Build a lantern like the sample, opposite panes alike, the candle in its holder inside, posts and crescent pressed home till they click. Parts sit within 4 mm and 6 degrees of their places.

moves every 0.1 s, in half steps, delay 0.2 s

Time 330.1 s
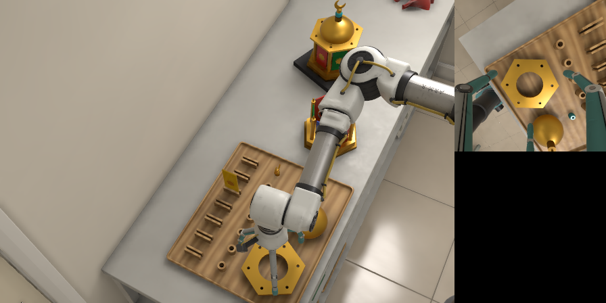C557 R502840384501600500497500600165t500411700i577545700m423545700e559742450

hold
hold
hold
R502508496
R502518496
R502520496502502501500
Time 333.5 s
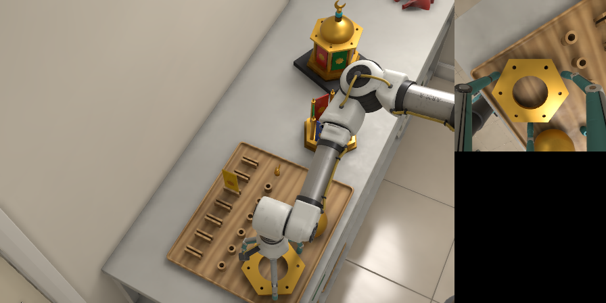C557 R502851383500600499498501600150t500420699i572541700m430540700e560748449

Rt500499501i496498500m501499501
Ri495498500
Rt500507500i494497501m507496501
Rt500514501i487492503m517491502
Rt500520502i478487503m525486502
Rt500519502i475485503m525484502
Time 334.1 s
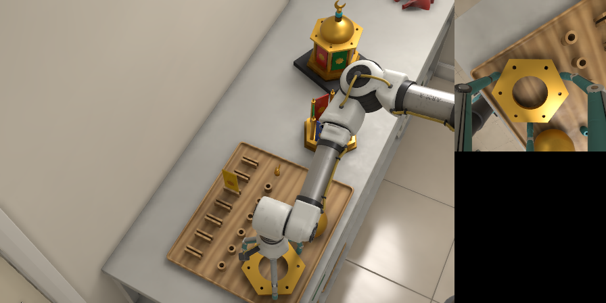C557 R502851383500600499498501600146t500421699i569540699m432540700e560748449

hold
R501496498
R501488498i475486502e498488504
R501478498
R501462498
R502446496502498501500
R504428502500496500500
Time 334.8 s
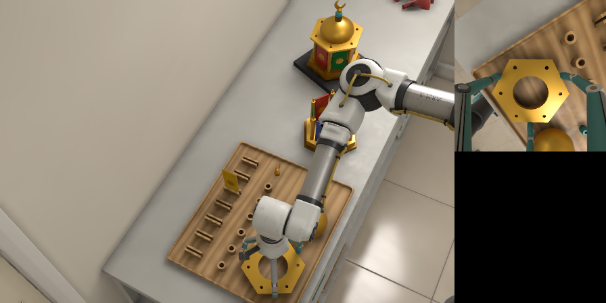C557 R502849384500600499498501600144t500423699i568540700m432539700e559746450

R509412513500494500500i476486502m526485502
R518406536500492500500e526442542
R531410563500490500500e546438559
R541422586501488498500e567446572
R549438601501488498500e579456574
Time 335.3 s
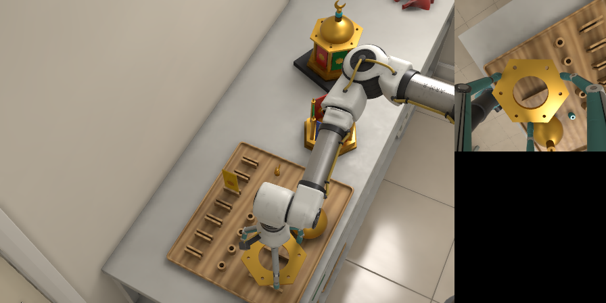C557 R503835386500600499495501600144t500423699i568540700m432540700e561739454

R554450610501488498500e592460576
R555458613500488500500e597468570
R554464615500486500500e601468565
R556468616501486498500
R556472616501486498500
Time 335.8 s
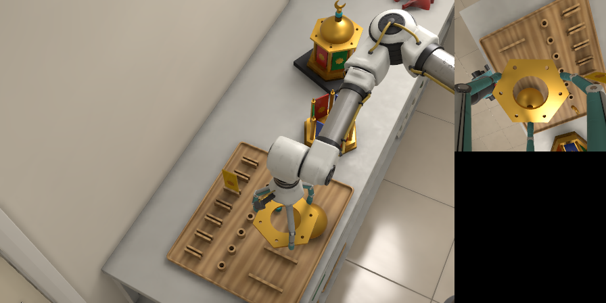C557 R513823407499600499487501599144t500423699i568540700m432540700e578729469

R556474616501486498500
R556474616500486500500
R555476618500486500500i476487502m526486502e604484533
R555478618500486500500
R556478616501486498500
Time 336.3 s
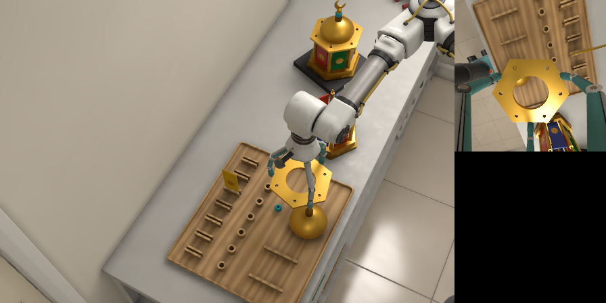C557 R525817435500600499475501597144t500423699i568540700m432540700e605724482

R556480616503486499500
R555480618503486499500i477488502
R556482618502488501500e590496508
R556484618500488500500e583496504
R556488618500490500500e576496501
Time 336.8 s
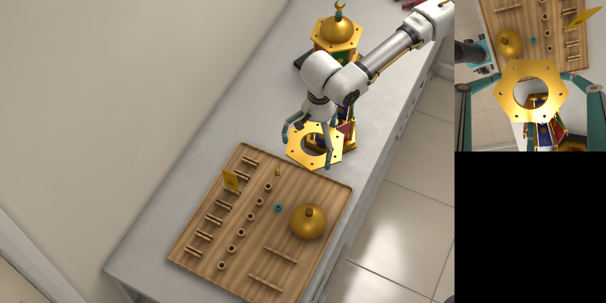C557 R535813458500600499466501594144t500423699i568540700m433540700e622723485

R557494617501490498500e568500499
R552500610503490499500e555502497
R545508592503492499500
R534516566502494501500
R519522537
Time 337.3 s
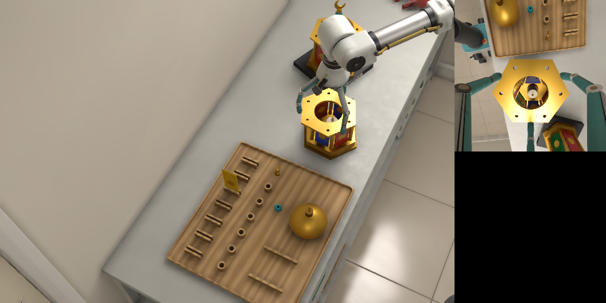C557 R547812484500600499459501591144t500423699i568540700m433540700e637722485

R510520516
R503514504
R501506498
R500502496t501518502i476488502
hold
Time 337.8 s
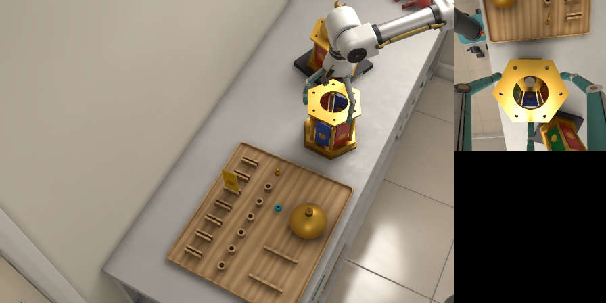C557 R551817493500600499456501590144t500423699i568540700m433540700e641723485

hold
hold
hold
hold
hold
R502494496
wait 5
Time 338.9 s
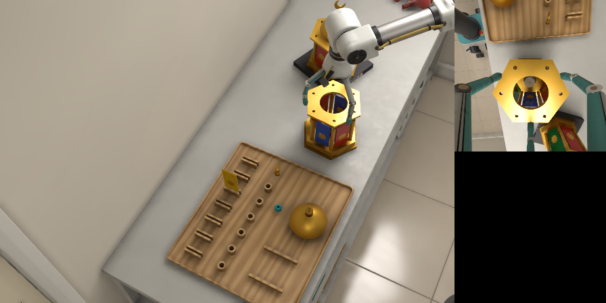C557 R551817493500600500456500590143t500423699i568541700m433540700e641723485

R501500494
R502506492499498497500t501518502i477489502m526486502
R502510492t501518502
R500510496t501518502i476489502
R501508498t501518502
R501506498t501517502
R502506496t501517502i477488502
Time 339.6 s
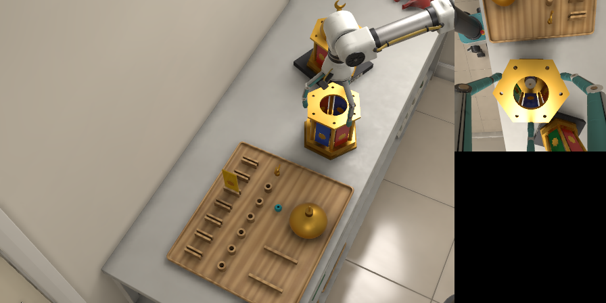C557 R551819493501600499455501590143t500424700i568541700m433541699e640724485

R502508496t501517502
R502510496t501517502i476488502
R502510496t502517502m526486502
R502508496t502517502
R500506496t502517502
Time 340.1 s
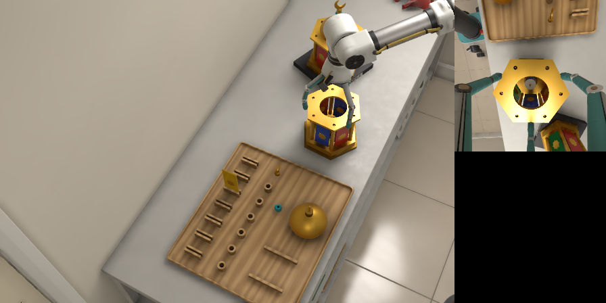C557 R551822493501600499455501590144t500424700i568541700m433541699e639724485

R500504496t502517502
Rt502517502
R502500496t502517502
Rt502517502
Rt502517502
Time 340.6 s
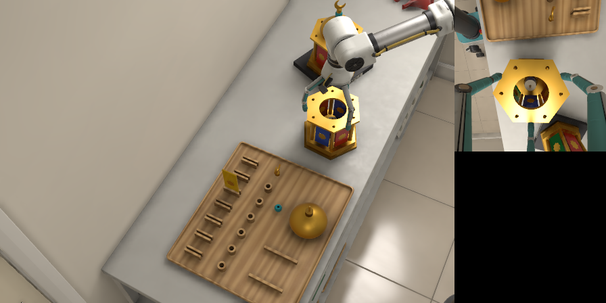C557 R551823493501600499456501590144t500424700i568541700m433541699e639725485

Rt502517502
Rt502517502
Rt502517501
Rt501508501i488494502m513493502
Rt500500501i500500501m500499500
Rt500499500i501500500m499500500
Rt500499500i501501500m499501500
Rt500498500i501501500m499501500
Rt500497500i502501500m498501500
Rt500492500i506502500m494502500
Ri504501500m495501500
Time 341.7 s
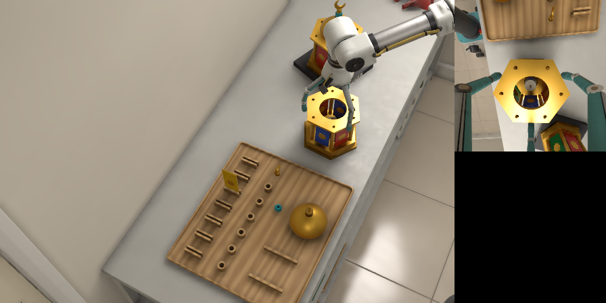C557 R551823493501600499456501590150t500421700i571543700m430543699e639725485

Ri502500500
hold
R501494498
R501490498i500499500
R501484498
R502478496
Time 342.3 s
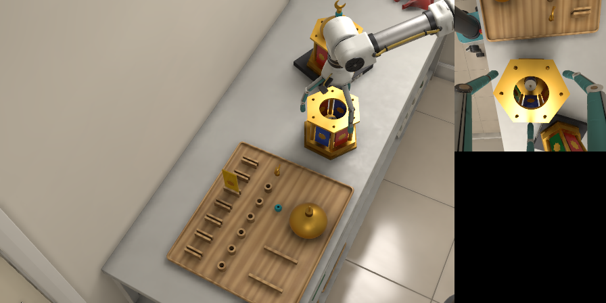C557 R551823493501600499455501590161t500413700i575544699m425544699e639725485

R502478496
R500484496
hold
hold
hold
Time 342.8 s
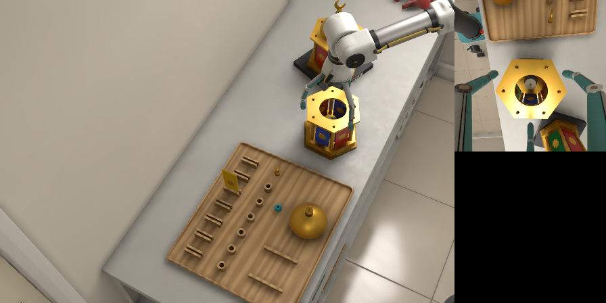C557 R551820493501600499455501590161t500413700i575543699m425544699e640724485

R500486491t500503500i497499500m503498500
R497476480t500508500i492496500m508495500
R490470461t500512500i490494500m511493500
R485472441t500511500i490494500m511493500
R476476420t500511500i490494500m511493500e480492503
R471478402t500511500i490494500m511493500e472492502
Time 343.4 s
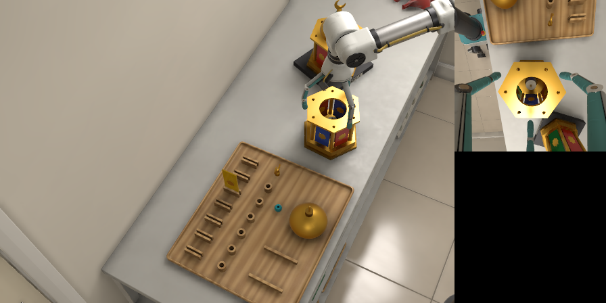C557 R550817490501600499455501590143t500422700i567539700m433539699e639724485

R466482386t500511500i490494500m511493500e461492502
R464486376t500511500i489494500m511494500e452494502
R462488368502500501500t500512500i489494500m511494500
R462492368t500512500i489494500m511494500
R463494366t500512500i490494500m511494500
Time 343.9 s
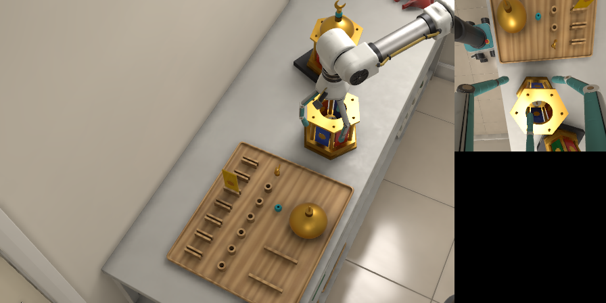C557 R544814470501600500455501590103t500441700i551529699m451528699e632722485

R462496368t500512500i490494500m510494500e420500493
R461500366t500512500i490494500m510494500e414500488
R463506366t500512500i490494500m510494500e405500483
R462516368499502502500t500512500i490494500m509495500
R464526376t500506500i496497500m504498500
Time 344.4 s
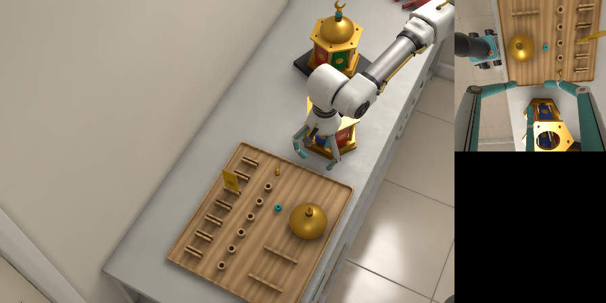C557 R536813443501600501456500590064t500462700i534520699m468518699e615722484

R471540398t500504500i496497500m502499500
R480550425t500505499i494497499m505497499
R489550456t500501500i498499500m501499500
R496542478
R500528491i501501500m498501501
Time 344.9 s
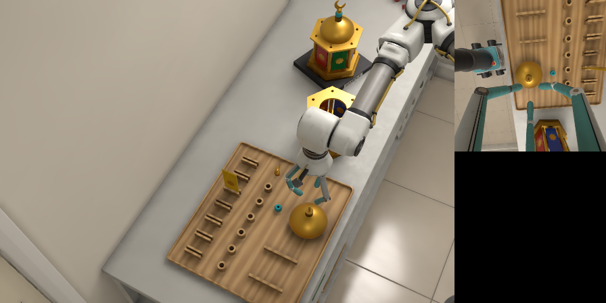C557 R529821418500600500456500590037t500475699i522513699m479512699e593727478

R502516496
hold
hold
R501498498
hold
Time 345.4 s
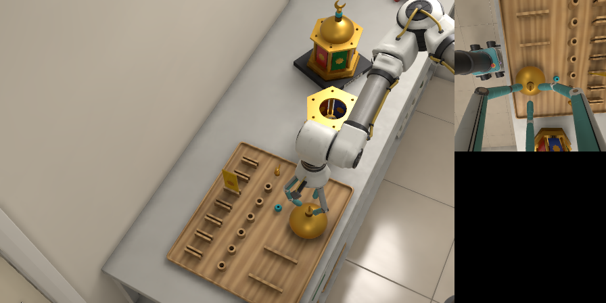C557 R528826417500600500456500590040t500474700i523513699m477513700e593730477

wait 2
R501508498
R501518498
R501534498e496514495
R501542498500498500500e497516496
R502544496
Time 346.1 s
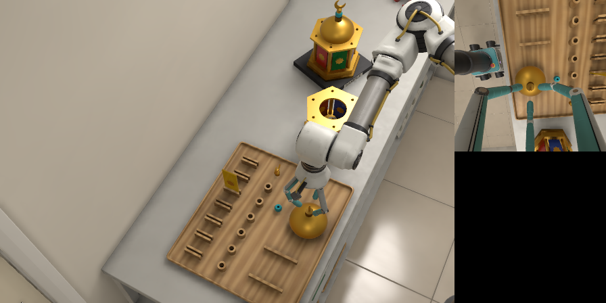C557 R528829417500600500456500590040t500474700i523513699m477513700e592731477

R502540496
R502528496
R502518496
R501508498
hold
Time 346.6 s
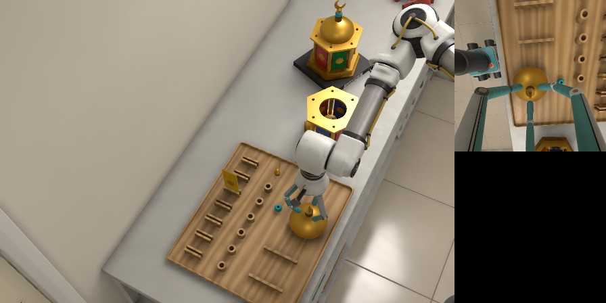C557 R528836417500600500455500590040t500474700i523513699m477513700e592734476

hold
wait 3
Rt500506500i497498501m505498500
hold
R502498496t500506500i496498500m505497500
Rt500506500i495497500m504497500
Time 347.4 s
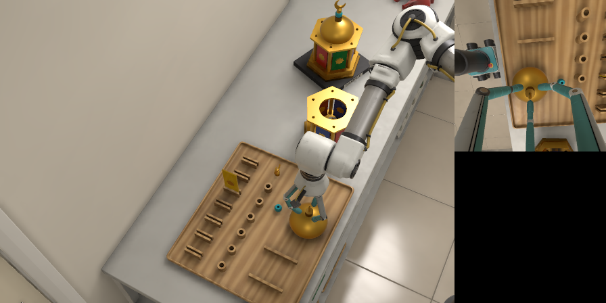C557 R528837417500600500456500590035t500477700i522512700m479512700e592735476

Rt500505500i495497500m504497500
Rt500506500i495497500m505497500
Rt500501500i495497500m505498500
Ri495497500m501500500
Rt500506498i493496498m506496498
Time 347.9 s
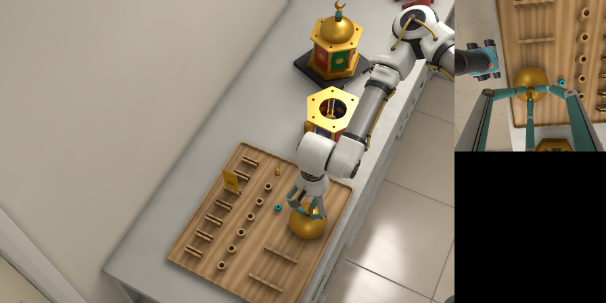C557 R528837417500600500456500590020t500485700i515509700m486508700e592735476

Rt500512496i488493495m512493495
Rt500512496m513493495
Ri488493495
R499496497m512493495
R499494497
R499488497
R502478496
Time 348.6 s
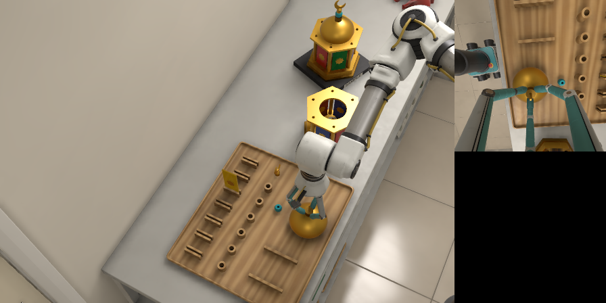C557 R528837417500600500456500590017t500486699i513508700m487507699e592735476

R503462499
R504446502
R504428509i487492494m513492495
R508414520t500512496i485490493m515491494e529454515
R515406541t500513496i484490493m516490494e545444521
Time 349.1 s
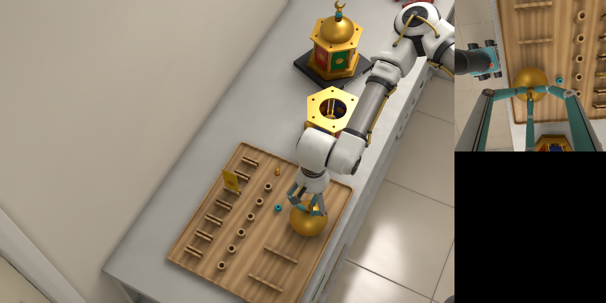C557 R528832417500600500456500590017t500486699i513508700m487507699e593733477

R520406562t500514495i483489493m517490493
R528412582
R532418592
R533428602
R534436605e595476517
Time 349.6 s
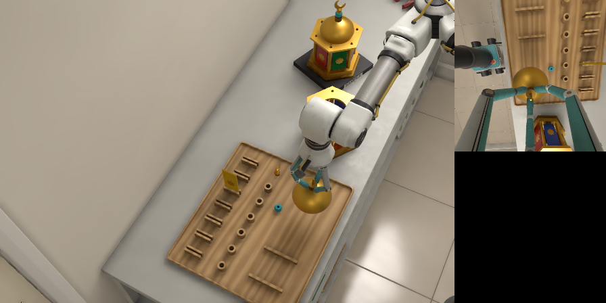C557 R532813430500600500456500590017t500486699i513508699m487507699e607721483

R536442610e590482512
R535446612e586484508
R537452613e585490505
R539456614
R538458616
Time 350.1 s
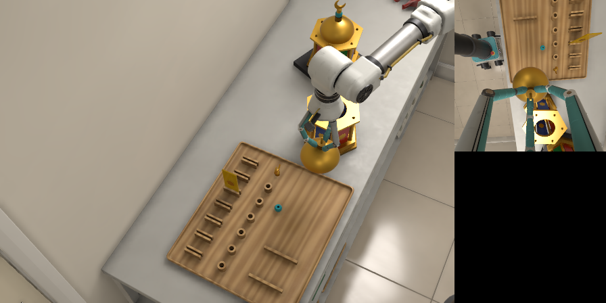C557 R538801451500600500456500590017t500486699i513508699m487507699e623718485

R539462617
R538470618
R538480618
R536498606
R527520583
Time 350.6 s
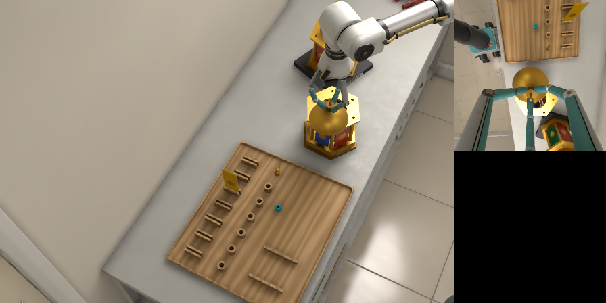C557 R547793478500600499456500590017t500486699i513508699m487507699e639718485

R518536552
R510538525
R505530507
R503516499
R502508496
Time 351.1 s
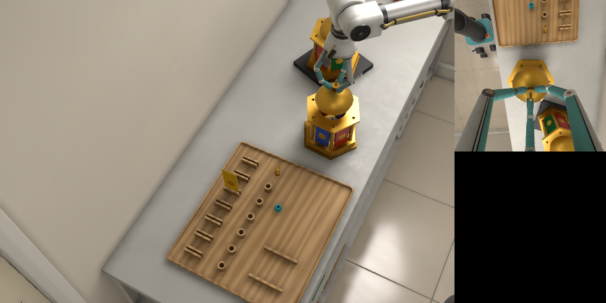C557 R551799493500600500455501590017t500486699i513508699m487507699e643720485

hold
R500498496
hold
hold
hold
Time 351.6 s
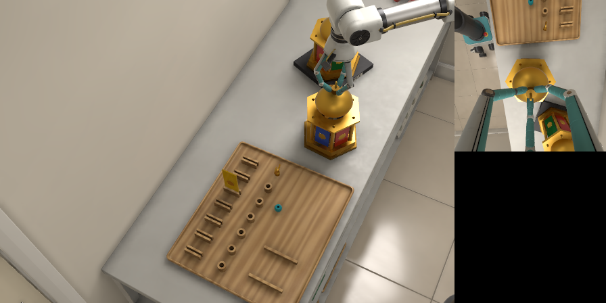C557 R551801493500600500456500590017t500486699i513508699m487507699e643721485

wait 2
R500502496503500499500e496492498
R501506494504500497500e493494501
R501510494504500497500
R501512494
R500512496
R500510496
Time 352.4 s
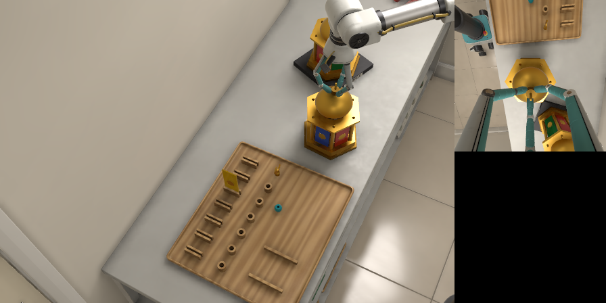C557 R551803493501600502456499590017t500486699i513508699m487507699e641720485

R500506496t500513496i483488492m518490492
R502506496
R502504496
R502504496
hold
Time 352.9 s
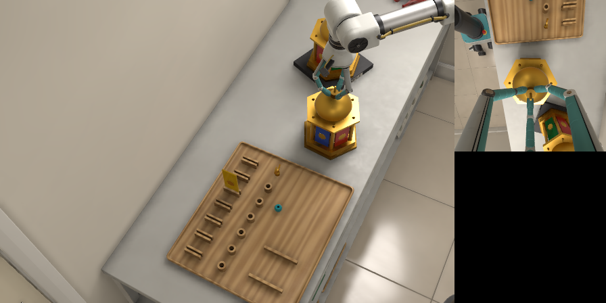C557 R551805493501600502456499590017t500486699i514507699m487507699e641721485

R502500496
hold
hold
hold
Rt500507498i491494497m509495497
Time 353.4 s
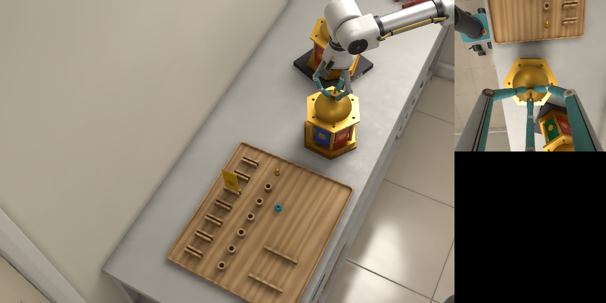C557 R551806493501600502456499590017t500486699i514507699m487507699e641721485

Rt500501500i500500501m500500501
Rt500499500i501500500m499500500
Rt500498500i501500500m499500500
Rt500498500i501501499m499501499
Rt500498499i502501499m498501499
Rt500492500i506504500m494504500
Ri505503500
Rm496502500
Rm498501500
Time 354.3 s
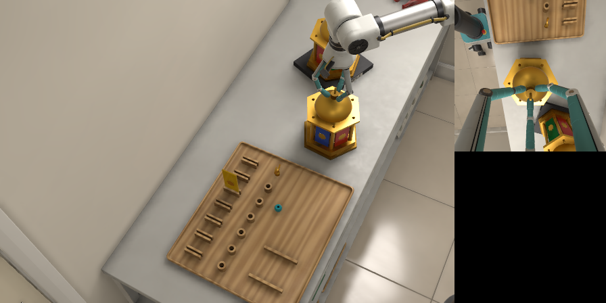C557 R551806493501600502456499590027t500480699i518510699m483510699e641721485

R501492498
R501478498
R501460498
R502440496
R495432484
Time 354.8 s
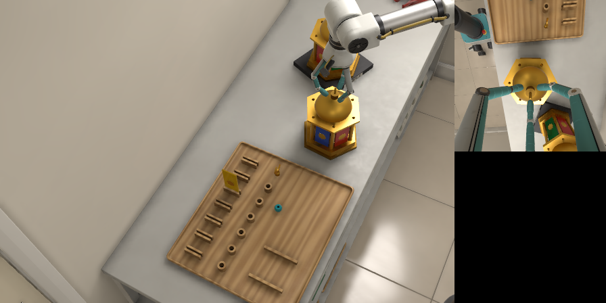C557 R551805493501600502456499590036t500476700i521512699m479512699e641721485

R480432465
R463460441
R445496418
R438534406e431500503
R435556402e423502501
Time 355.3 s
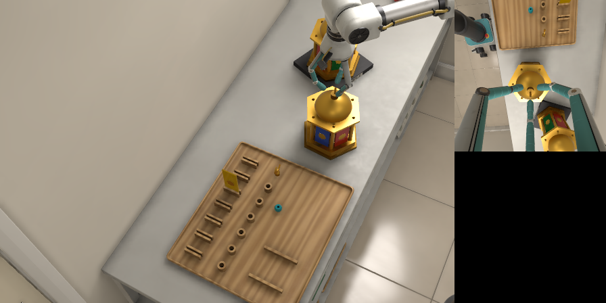C557 R547793487501600502456499590036t500476700i521512699m479512699e639718485

R435566402
R438572401
R439574404499500502500
R441576405
R440578407498500504500e420528486
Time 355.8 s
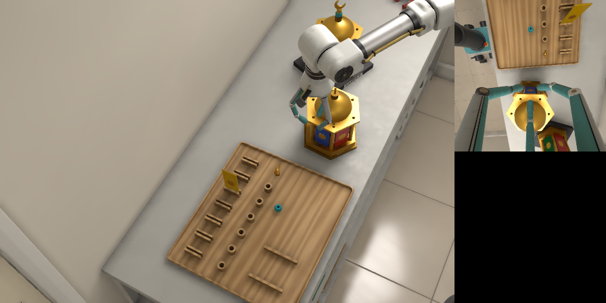C557 R533806467502600502456499590036t500476700i521512699m479512699e623719485

R440580407e413530481
R440580407e415534477
R442582407499500502500e413542472
R443584410e412542466
R443586413499500502500
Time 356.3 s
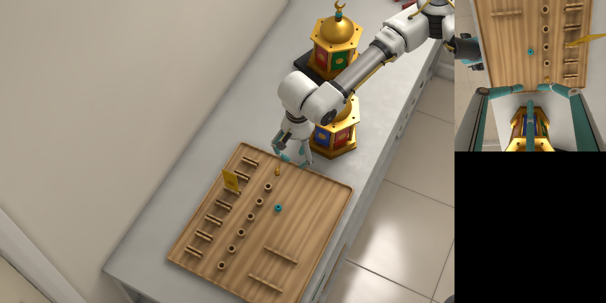C557 R520823448501600501456500590036t500476700i521512699m479512699e603725481

R450582421
R459576434
R473564452
R485550472499500502500
R494534486
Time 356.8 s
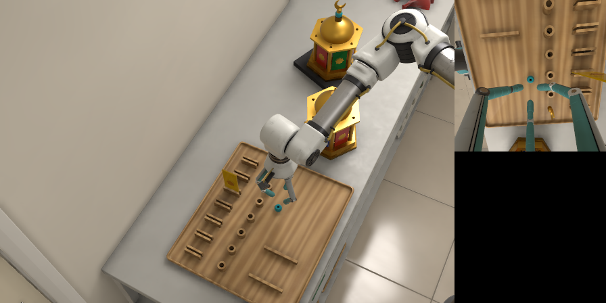C557 R509841432501600501456500590036t500476700i521512699m479512699e585735473

R500520496
R501510498
hold
hold
hold
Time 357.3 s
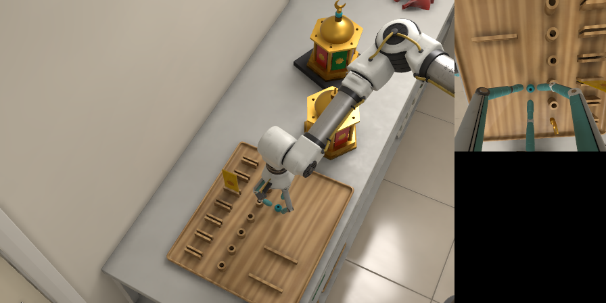C557 R508848429500600500456500590036t500476700i521512699m479512699e582740471

R500506496
R498514495
R498522495
R500524496
R501520498
R501514498
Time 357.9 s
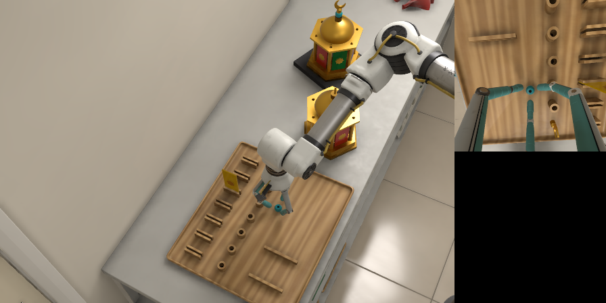C557 R508850429500600500456500590036t500476700i521512699m479512699e581742470

hold
hold
hold
hold
Rt500505500i496498500m504498500
